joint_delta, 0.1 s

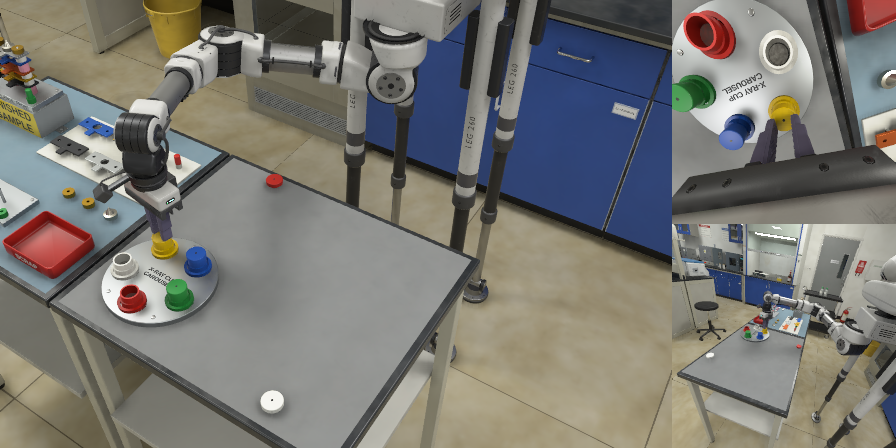R joints 65 96 -84 87 -84 96 -146, 767 -203 65, 0 0 -100, -19 -98 0, 20. Torso joints 521. Base. Camera 1393 579 972, -62 -39 -69, -53 85 0

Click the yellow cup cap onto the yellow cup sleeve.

R538500507565507500527530 B500500500
